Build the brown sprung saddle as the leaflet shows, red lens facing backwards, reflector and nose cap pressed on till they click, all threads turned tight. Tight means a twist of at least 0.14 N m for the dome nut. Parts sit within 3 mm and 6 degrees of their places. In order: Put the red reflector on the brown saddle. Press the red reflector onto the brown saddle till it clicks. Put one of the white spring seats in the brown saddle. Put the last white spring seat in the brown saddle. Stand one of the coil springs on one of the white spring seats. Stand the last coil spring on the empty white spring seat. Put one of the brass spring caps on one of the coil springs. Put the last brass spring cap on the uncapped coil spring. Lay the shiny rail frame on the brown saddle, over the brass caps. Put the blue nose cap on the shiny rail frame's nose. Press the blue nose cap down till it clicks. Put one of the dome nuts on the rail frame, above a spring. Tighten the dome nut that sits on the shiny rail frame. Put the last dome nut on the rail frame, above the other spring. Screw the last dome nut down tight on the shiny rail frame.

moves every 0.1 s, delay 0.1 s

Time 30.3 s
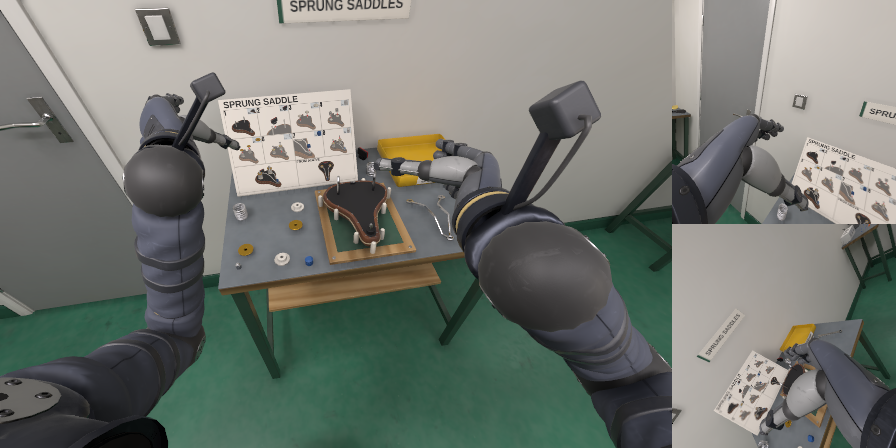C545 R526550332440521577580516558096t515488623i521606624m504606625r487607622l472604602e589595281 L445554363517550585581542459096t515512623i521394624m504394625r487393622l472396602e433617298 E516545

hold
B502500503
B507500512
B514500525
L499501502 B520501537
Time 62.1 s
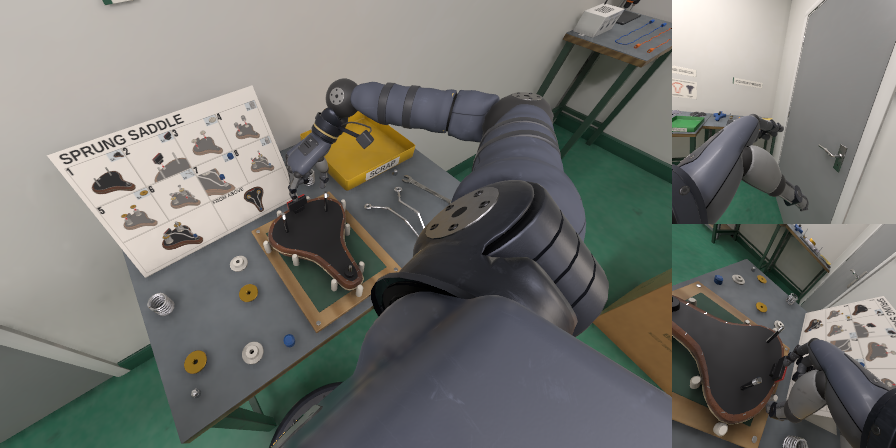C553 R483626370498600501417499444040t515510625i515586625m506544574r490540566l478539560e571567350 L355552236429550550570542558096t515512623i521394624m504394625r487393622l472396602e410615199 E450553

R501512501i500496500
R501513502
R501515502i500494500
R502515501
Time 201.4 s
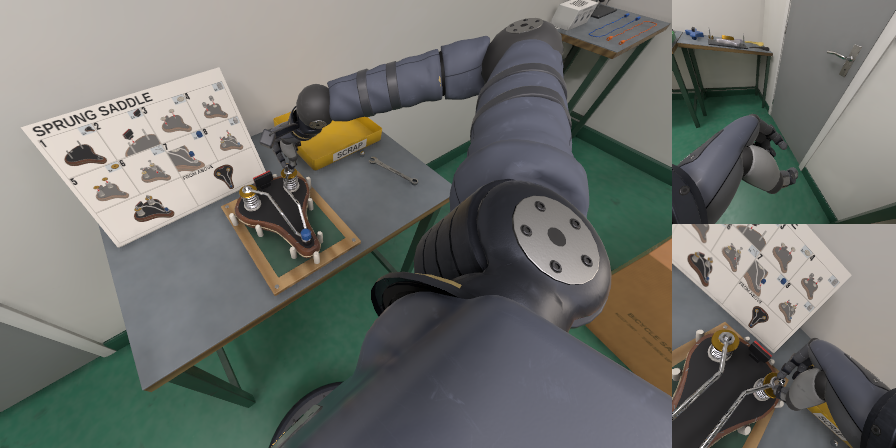C554 R470619384500600500429500571002t515535624i517558626m506545575r490540567l479539559e563545355 L358619251468567567590500543019t515477625i515430625m507456574r490459566l479461560e410602152 E450553

Rt502494500i499506500
Rt499495500i502504500
Rt493498500i507501500
Rt488503500i511497500
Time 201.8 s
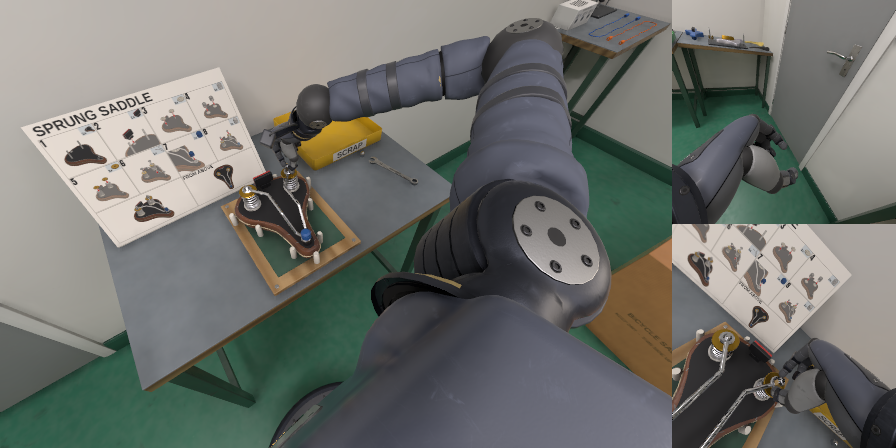C554 R470619384500600500429500571010t516529624i517564626m506545575r490540567l479539559e563545355 L358619251468567567590500543019t515477625i515430625m507456574r490459566l479461560e410602152 E450553

Rt488506500i511495500
Rt493507500i506494500
Rt501509499i499492499
Rt507511498i495489497
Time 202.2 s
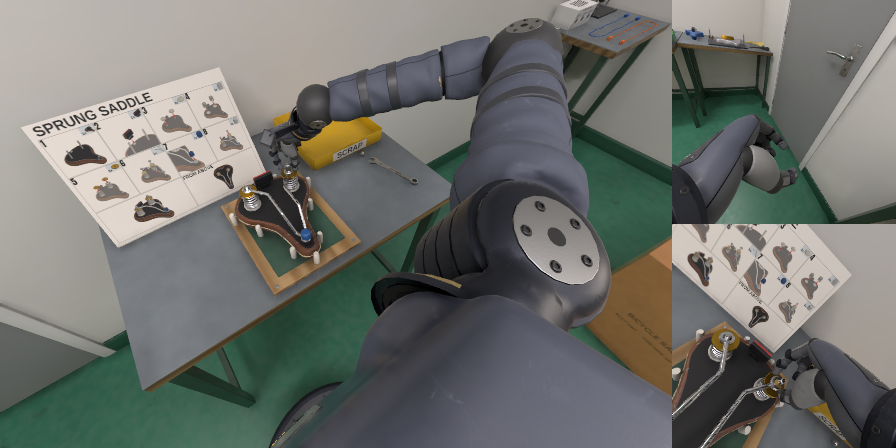C554 R470619384500600500429500571002t503535625i528558626m506545575r490540567l479539559e563545355 L358619251468567567590500543019t515477625i515430625m507456574r490459566l479461560e410602152 E450553

Rt509511498i494489497
R500500500t509506499i497494498
Ri497495498
Rt509506498i497495497
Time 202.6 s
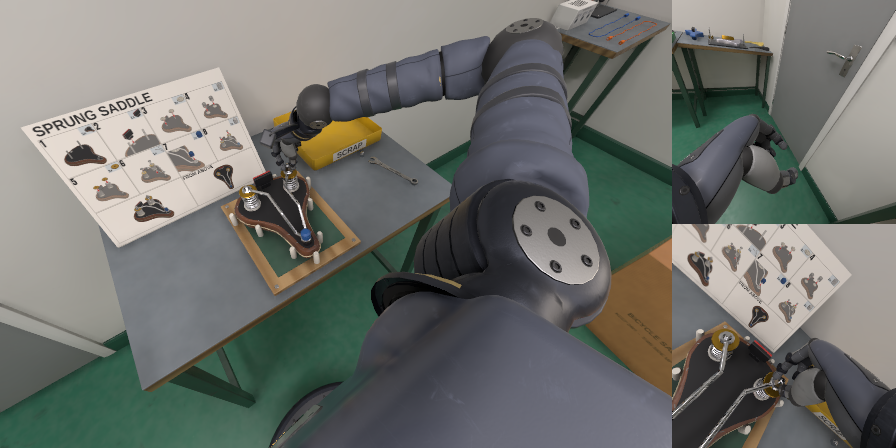C554 R470619384500600500429500571000t507538624i524553625m506545575r490540567l479539559e563545355 L358619251468567567590500543019t515477625i515430625m507456574r490459566l479461560e410602152 E450553

Rt509506498i496494497
Rt510507497i496493497
Ri496493497
Rt509509497i496492497
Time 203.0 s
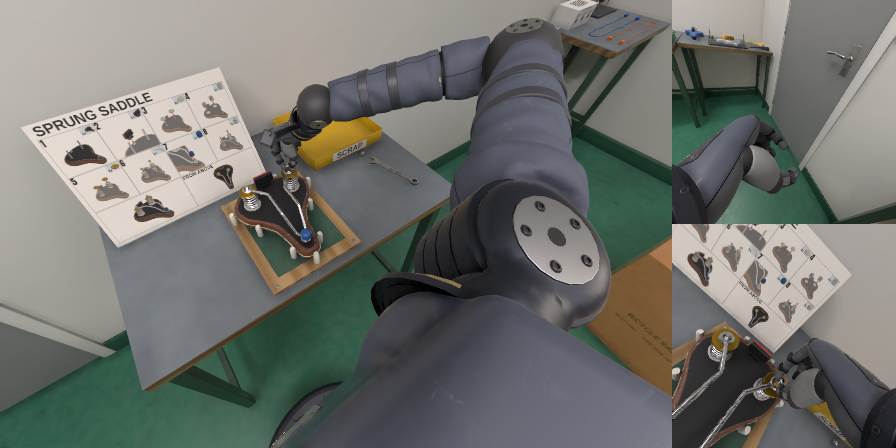C554 R470619384500600500429500571000t511536624i521556626m506545575r490540567l479539559e563545355 L358619251468567567590500543019t515477625i515430625m507456574r490459566l479461560e410602152 E450553

hold
Rt507511496
Rt503497500i499503500
Rt502494500i499506500
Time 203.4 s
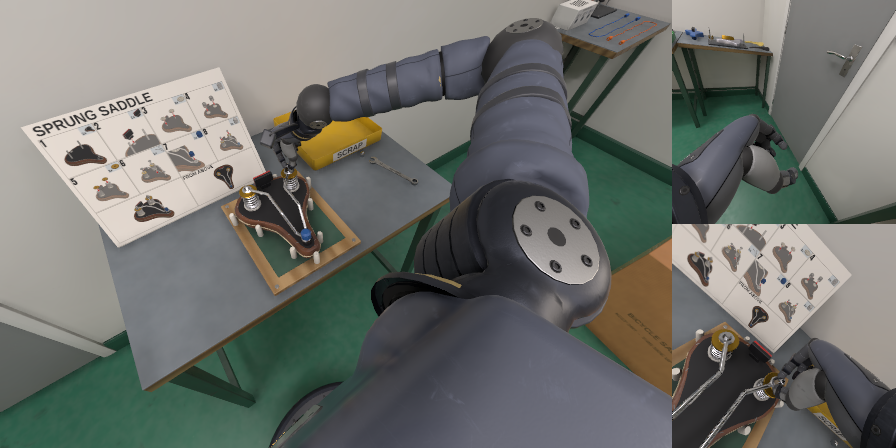C554 R470619384500600500429500571002t516535624i516558626m506545575r490540567l479539559e563545355 L358619251468567567590500543019t515477625i515430625m507456574r490459566l479461560e410602152 E450553

Rt500494500i500506500
Rt494497500i504503500
Rt489501500i509499500
Rt487505500i512495500
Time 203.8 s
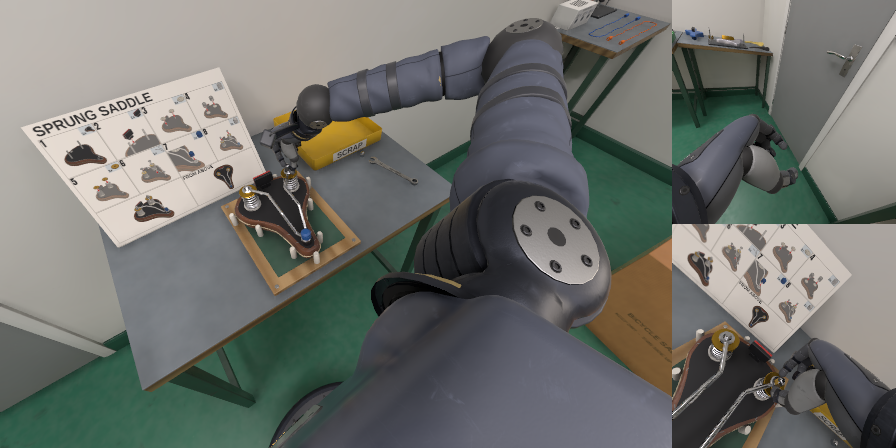C554 R470619384500600500429500571010t514529624i518564626m506545575r490540567l479539559e563545355 L358619251468567567590500543019t515477625i515430625m507456574r490459566l479461560e410602152 E450553

Rt491507500i509494500
Rt498508499i502493499
Rt505510499i496490498
Rt509511498i494488497
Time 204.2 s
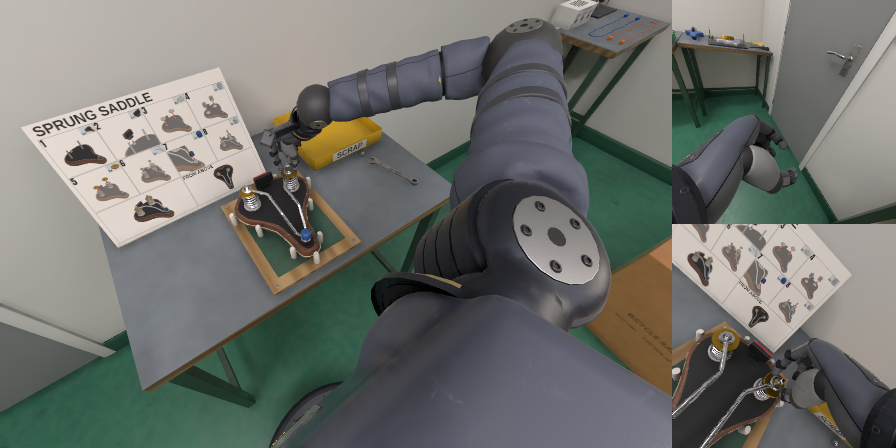C554 R470619384500600500429500571000t504537624i527556625m506545575r490540567l479539559e563545355 L358619251468567567590500543019t515477625i515430625m507456574r490459566l479461560e410602152 E450553

Rt509506499i496493498
hold
Rt509505499i497495498
Rt509506498i496494497
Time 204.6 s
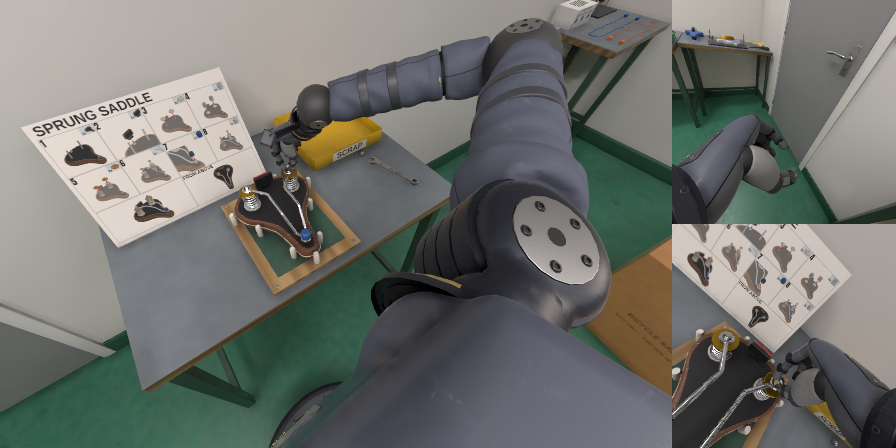C554 R470619384500600500429500571000t507538624i524554625m506545575r490540567l479539559e563545355 L358619251468567567590500543019t515477625i515430625m507456574r490459566l479461560e410602152 E450553

Rt510507498i496494497
Rt510508497i496493497
Ri496492497
Rt508510496
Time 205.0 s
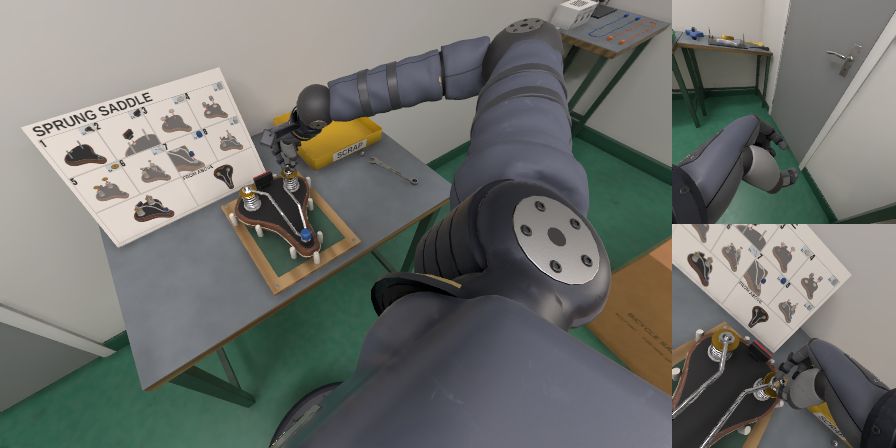C554 R470619384500600500429500571001t511536624i519557626m506545575r490540567l479539559e563545355 L358619251468567567590500543019t515477625i515430625m507456574r490459566l479461560e410602152 E450553

Rt508510496
Rt503498500i499502500
Rt502495500i499505500
Rt500494500i499506500
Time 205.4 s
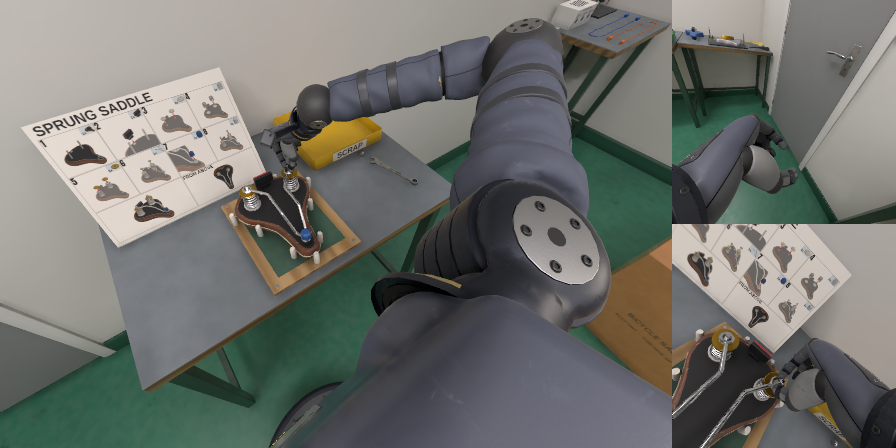C554 R470619384500600500429500571003t516534624i516559626m506545575r490540567l479539559e563545355 L358619251468567567590500543019t515477625i515430625m507456574r490459566l479461560e410602152 E450553

Rt497496500i502504500
Rt492499500i508501500
R500500500t488504500i512497500
Rt488506500i511494500
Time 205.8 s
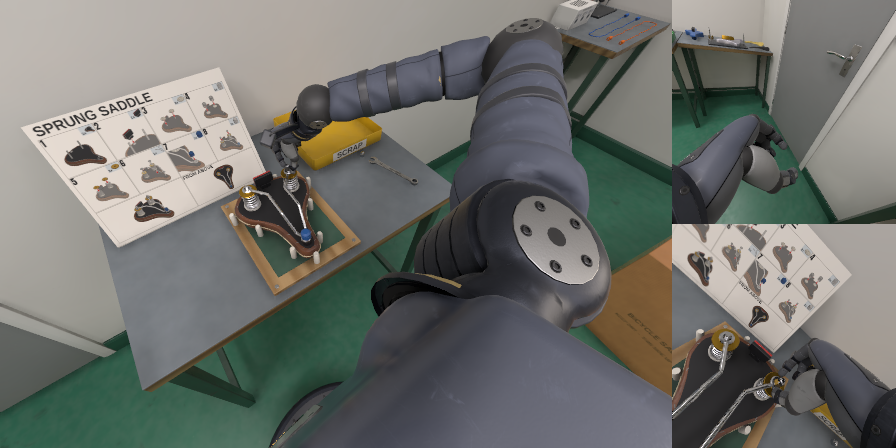C554 R470619384500600500429500571010t511529624i521563626m506545575r490540567l479539559e563545355 L358619251468567567590500543019t515477625i515430625m507456574r490459566l479461560e410602152 E450553

Rt495507500i505493500
Rt503509499i498491498
Rt508511499i494488497
Rt510507499i495491497
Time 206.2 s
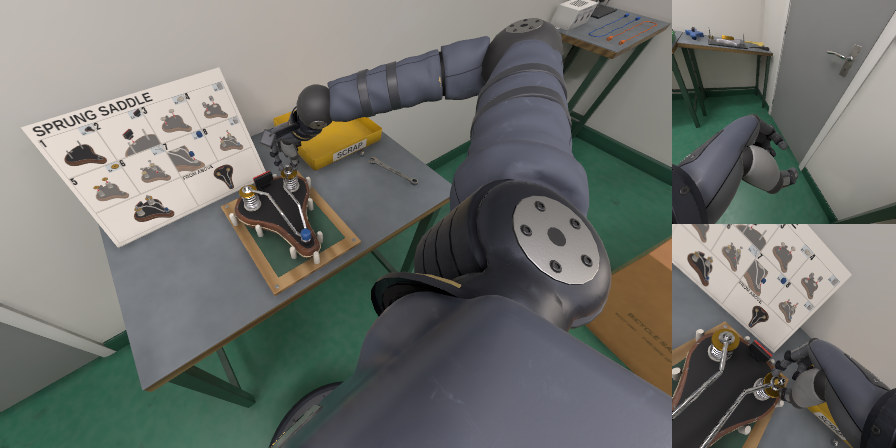C554 R470619384500600500429500571000t505538624i527554625m506545575r490540567l479539559e563545355 L358619251468567567590500543019t515477625i515430625m507456574r490459566l479461560e410602152 E450553

Ri496495498
hold
Rt508506498i496494497
Rt509507497
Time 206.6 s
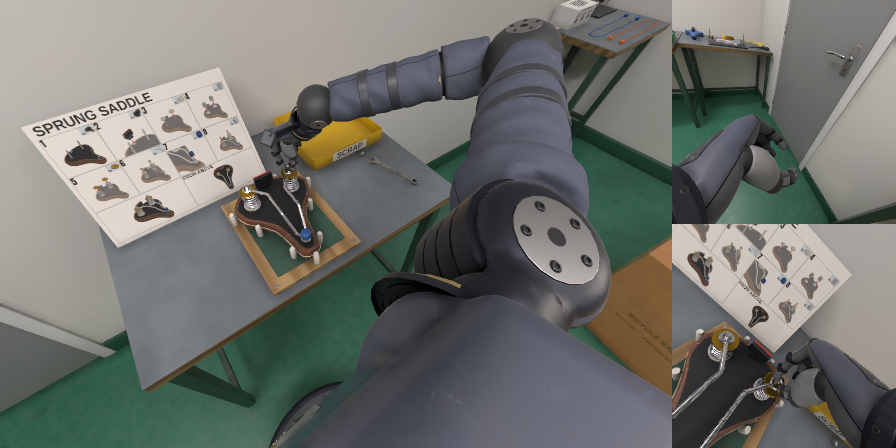C554 R470619384500600500429500571000t508537624i523555625m506545575r490540567l479539559e563545355 L358619251468567567590500543019t515477625i515430625m507456574r490459566l479461560e410602152 E450553

Rt509508497i496493497
Rt509509497i496492497
Rt509509497
Ri498491497
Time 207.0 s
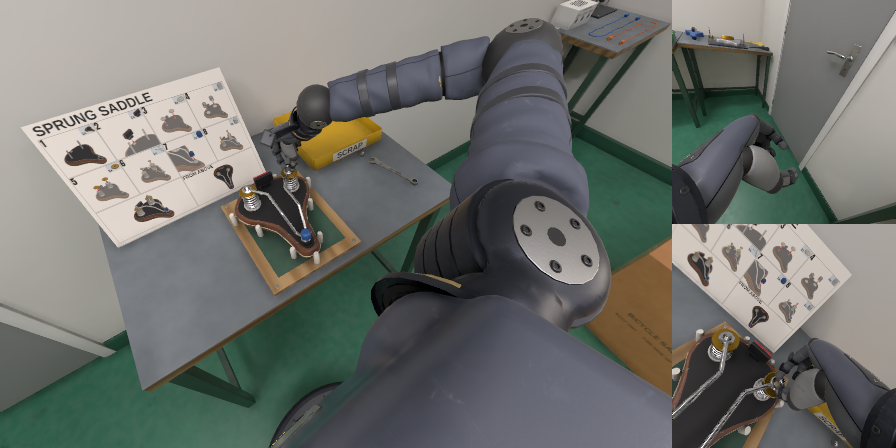C554 R470619384500600500429500571001t512535624i518557626m506545575r490540567l479539559e563545355 L358619251468567567590500543019t515477625i515430625m507456574r490459566l479461560e410602152 E450553

Rt504499500i498502500
Rt502496500i498504500
Rt501494500i499506500
Rt499495500i501504500
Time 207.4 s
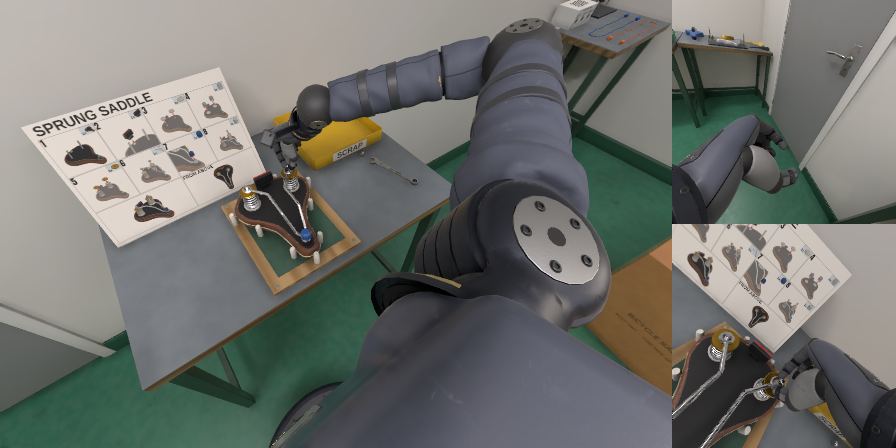C554 R470619384500600500429500571005t516532624i515561626m506545575r490540567l479539559e563545355 L358619251468567567590500543019t515477625i515430625m507456574r490459566l479461560e410602152 E450553

Rt494498500i506502500
Rt489502500i510498500
Rt487506500i511495500
Rt492507500i507494500
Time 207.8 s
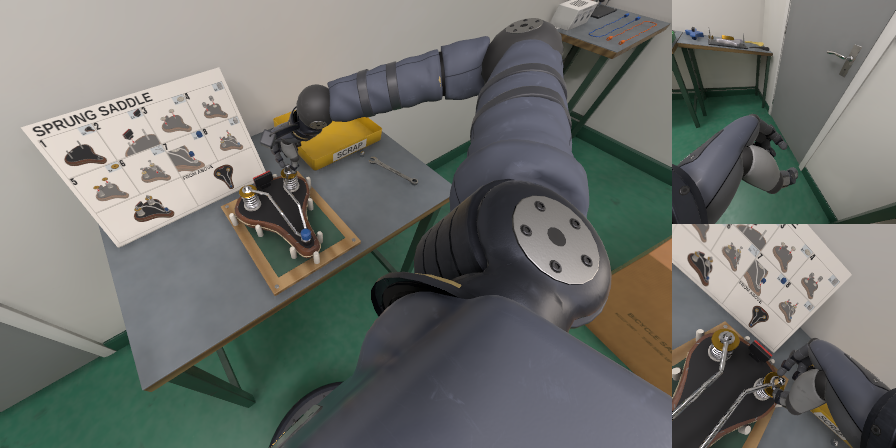C554 R470619384500600500429500571008t508530624i523562626m506545575r490540567l479539559e563545355 L358619251468567567590500543019t515477625i515430625m507456574r490459566l479461560e410602152 E450553

Rt500509499i501492499
Rt507511498i496490497
Rt509511498i494489496
Rt509506499i496494498
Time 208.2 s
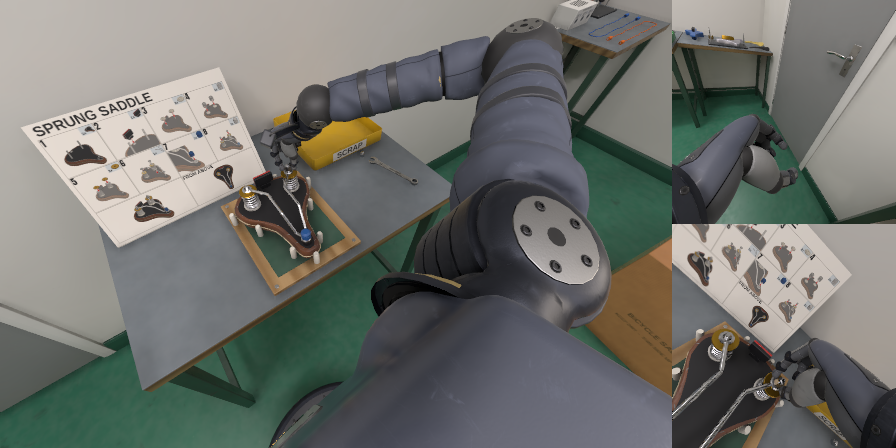C554 R470619384500600500429500571000t506539624i525553625m506545575r490540567l479539559e563545355 L358619251468567567590500543019t515477625i515430625m507456574r490459566l479461560e410602152 E450553

hold
Rt509505499i497494498
Rt509506498i496494497
Rt509507497
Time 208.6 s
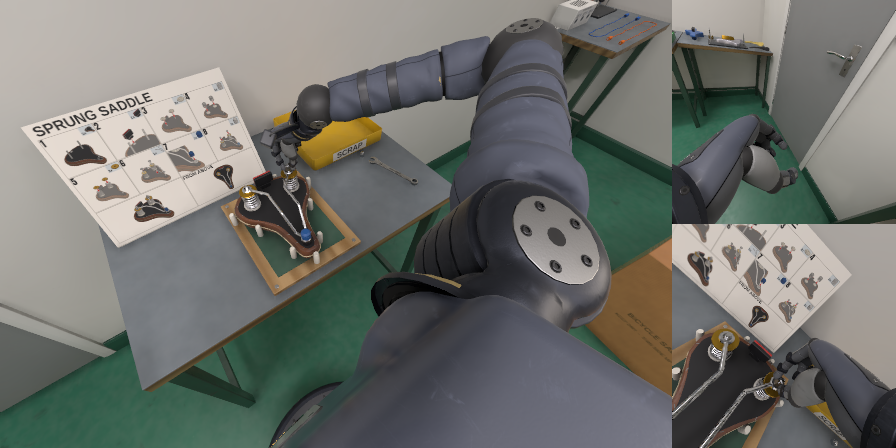C554 R470619384500600500429500571000t508537624i523555626m506545575r490540567l479539559e563545355 L358619251468567567590500543019t515477625i515430625m507456574r490459566l479461560e410602152 E450553

Rt509508497i496493497
Rt509509497i497492497
Rt509510497
hold
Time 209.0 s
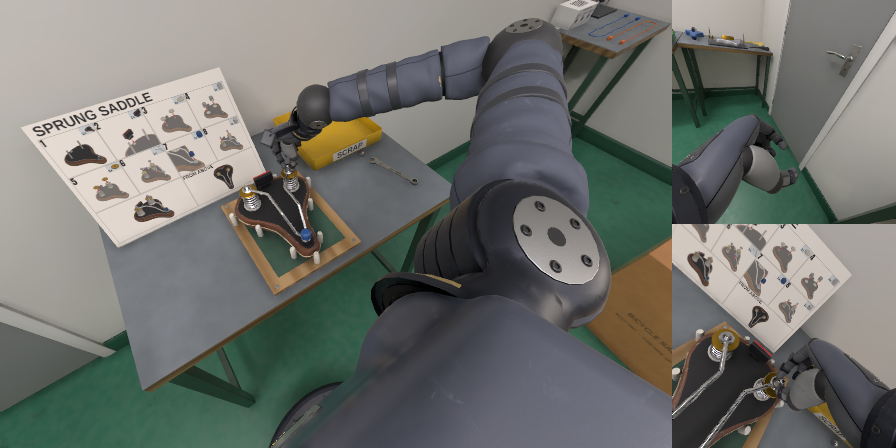C554 R470619384500600500429500571001t513535624i518558626m506545575r490540567l479539559e563545355 L358619251468567567590500543019t515477625i515430625m507456574r490459566l479461560e410602152 E450553

Rt503497500i498503500
Rt502494500i498506500
hold
Rt496496500i503503500
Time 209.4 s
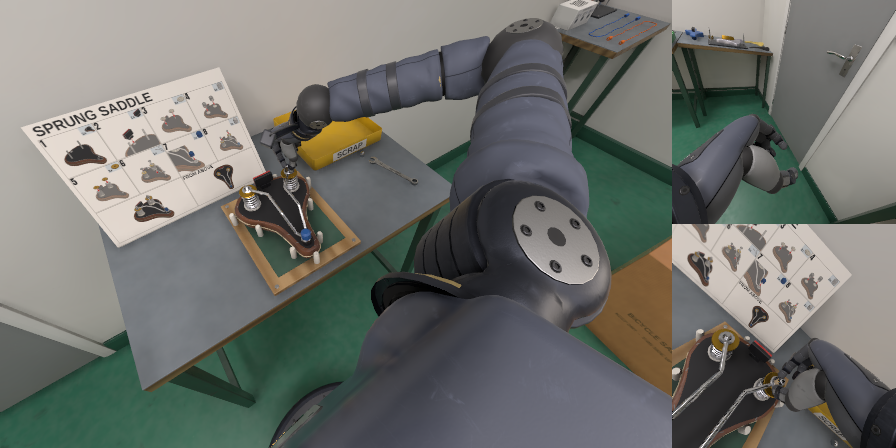C554 R470619384500600500429500571007t517531624i516562626m506545575r490540567l479539559e563545355 L358619251468567567590500543019t515477625i515430625m507456574r490459566l479461560e410602152 E450553

Rt490500500i508500500
Rt487504500i512496500
Rt489506500i510495500
Rt497508499i504493499
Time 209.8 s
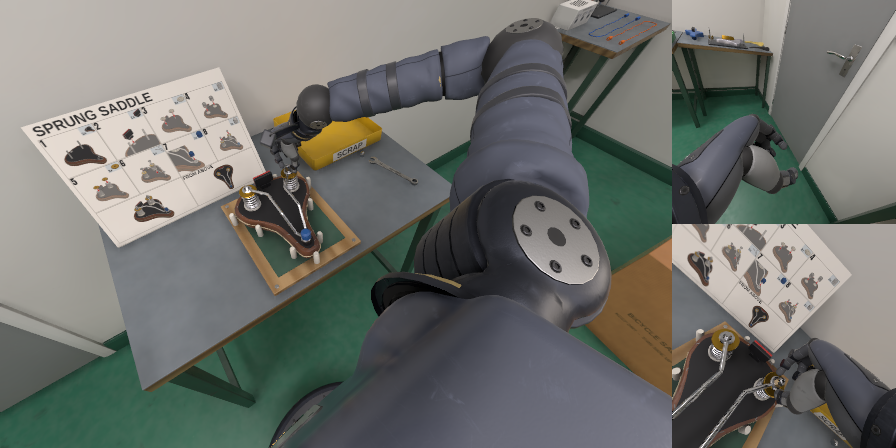C554 R470619384500600500429500571007t506531624i526561626m506545575r490540567l479539559e563545355 L358619251468567567590500543019t515477625i515430625m507456574r490459566l479461560e410602152 E450553

Rt504510499i497490498
Rt509512498i494488497
Rt509507499i495492498
Rt509505499
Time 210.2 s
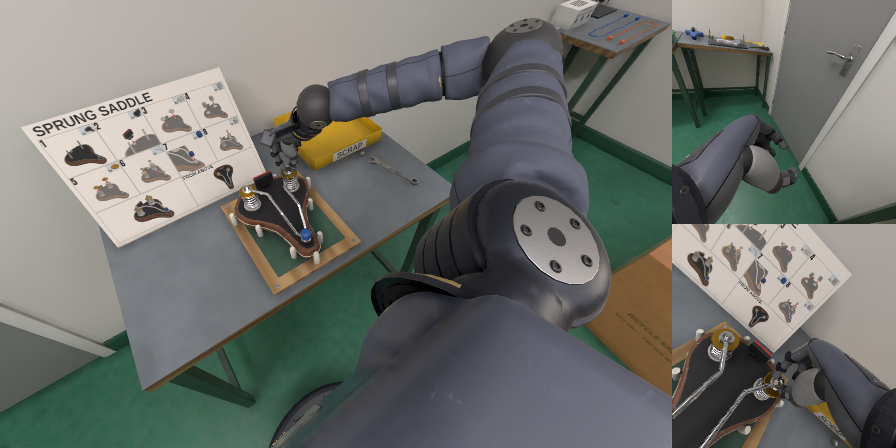C554 R470619384500600500429500571000t506539624i525553625m506545575r490540567l479539559e563545355 L358619251468567567590500543019t515477625i515430625m507456574r490459566l479461560e410602152 E450553

Ri497495498
Rt509506498i497494497
Rt509507498i496494497
Rt510508497i496493497
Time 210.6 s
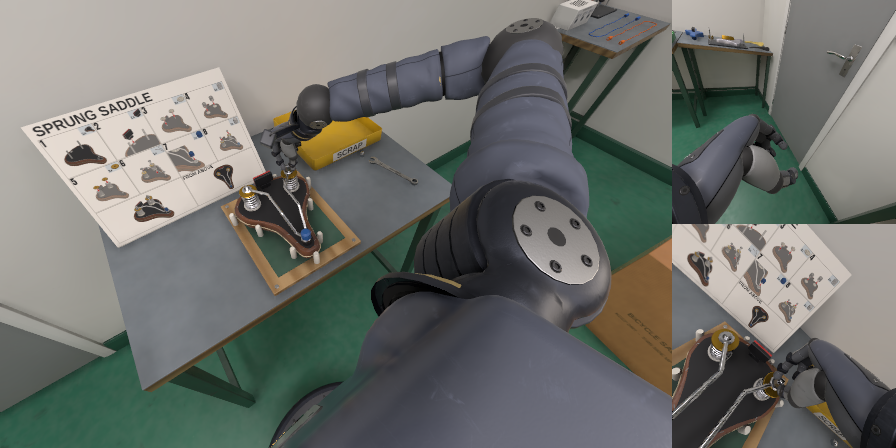C554 R470619384500600500429500571000t509537624i523555625m506545575r490540567l479539559e563545355 L358619251468567567590500543019t515477625i515430625m507456574r490459566l479461560e410602152 E450553

Ri496492497
Rt509509497i497491497
Rt508510496
Rt504499500i498502500
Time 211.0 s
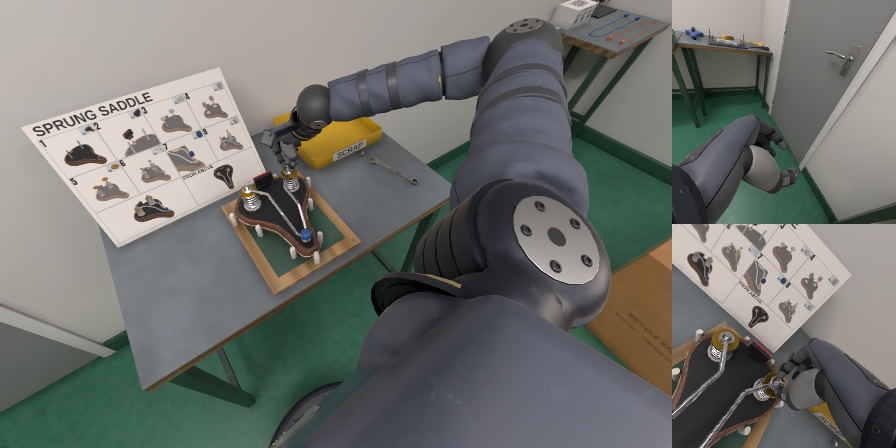C554 R470619384500600500429500571001t514535624i517558626m506545575r490540567l479539559e563545355 L358619251468567567590500543019t515477625i515430625m507456574r490459566l479461560e410602152 E450553

Rt502496500i498505500
Rt501494500i499506500
Rt498495500i501504500
Rt492498500i506501500
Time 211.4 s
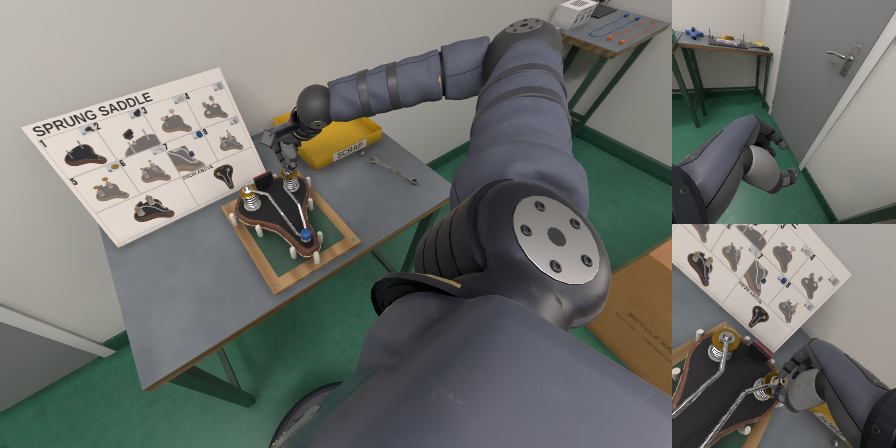C554 R470619384500600500429500571008t517530624i516563626m506545575r490540567l479539559e563545355 L358619251468567567590500543019t515477625i515430625m507456574r490459566l479461560e410602152 E450553

R500500500t488503500i511497500
Rt487506500i511495500
Rt493507499i506494499
Rt501509499i499492498
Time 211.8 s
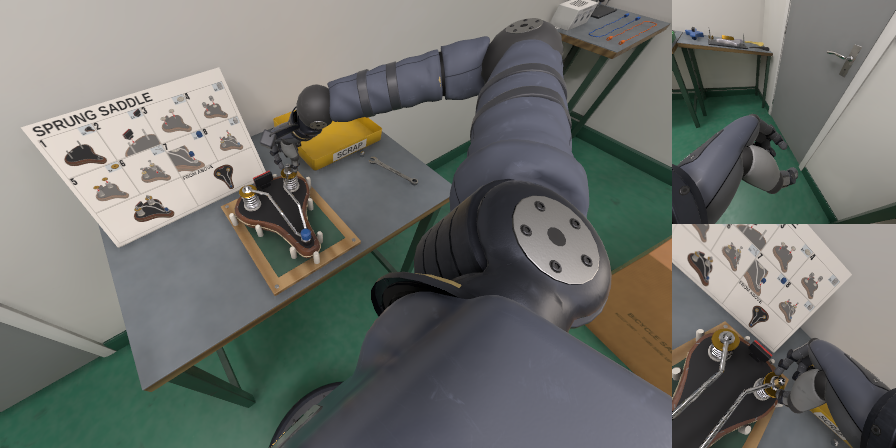C554 R470619384500600500429500571005t504533624i527560626m506545575r490540567l479539559e563545355 L358619251468567567590500543019t515477625i515430625m507456574r490459566l479461560e410602152 E450553

Rt508511498i495489497
Rt509511498i495489497
Rt509505500i497494499
Rt509505499i497495498
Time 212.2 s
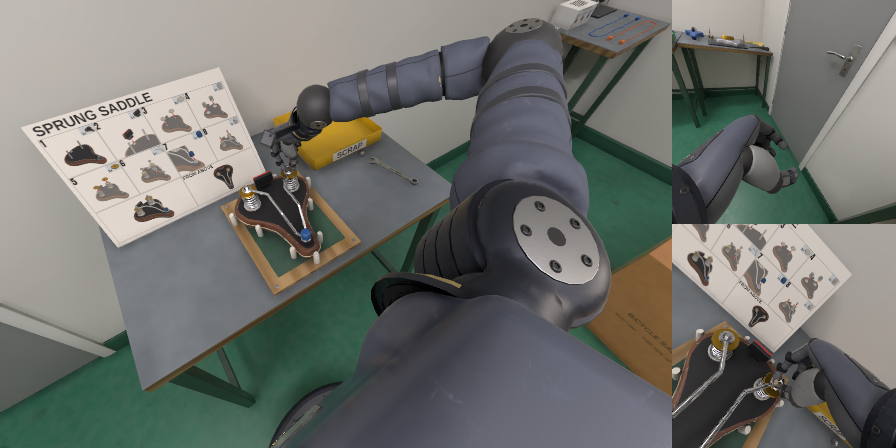C554 R470619384500600500429500571000t506539623i525553625m506545575r490540567l479539559e563545355 L358619251468567567590500543019t515477625i515430625m507456574r490459566l479461560e410602152 E450553

Ri496495498
Rt509506498i496494497
Rt509507498i496493497
Rt510508497i497493497
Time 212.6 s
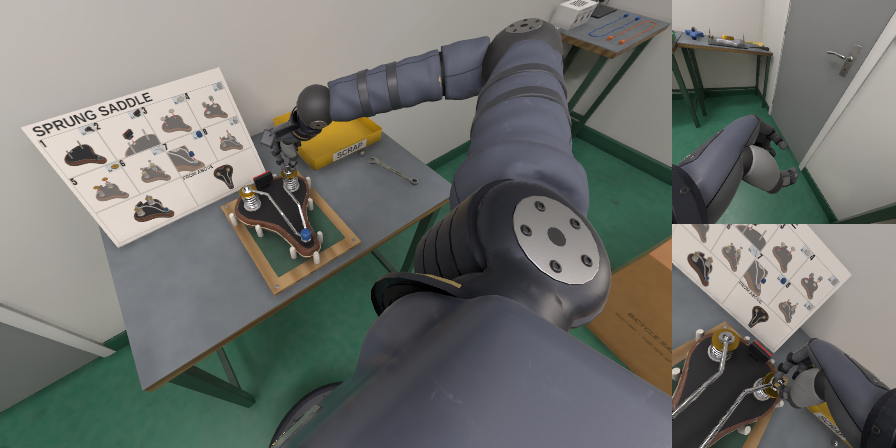C554 R470619384500600500429500571000t509536624i521556626m506545575r490540567l479539559e563545355 L358619251468567567590500543019t515477625i515430625m507456574r490459566l479461560e410602152 E450553

Ri497492497
Rt509510496
hold
Rt503497500i498503500
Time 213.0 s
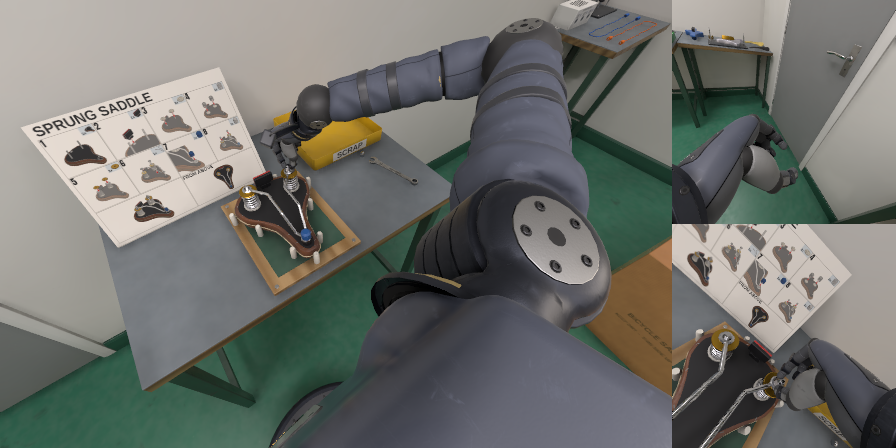C554 R470619384500600500429500571001t515535624i517558626m506545575r490540567l479539559e563545355 L358619251468567567590500543019t515477625i515430625m507456574r490459566l479461560e410602152 E450553

Rt501494500i498506500
Ri499506500
Rt495497500i505503500
R500500500t490501500i510499500
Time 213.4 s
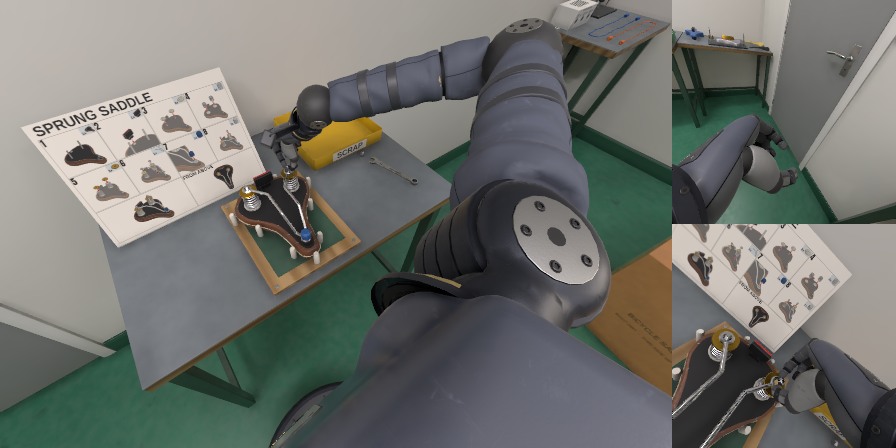C554 R470619384500600500429500571009t516530624i515563626m506545575r490540567l479539559e563545355 L358619251468567567590500543019t515477625i515430625m507456574r490459566l479461560e410602152 E450553

Rt487505500i512495500
Rt490507500i508494500
Rt498508500i502493499
Rt505510499i496490498
